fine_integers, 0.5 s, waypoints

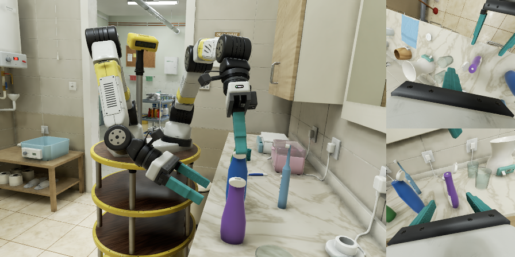R 709 -145 127, 65 63 -43, 70 -72 0, 90. L 809 -114 264, 43 -19 -88, -69 56 -45, 0. Camera 1190 -504 408, -82 54 -19, 55 84 5
70855,-14466,12688,-21856,-8923,-13888,9000,80889,-11400,26426,-12279,24969,-5302,0

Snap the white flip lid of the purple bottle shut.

72145,-13242,11138,-21947,-8940,-13736,9000,82947,-12951,23232,-10924,25405,-4388,1
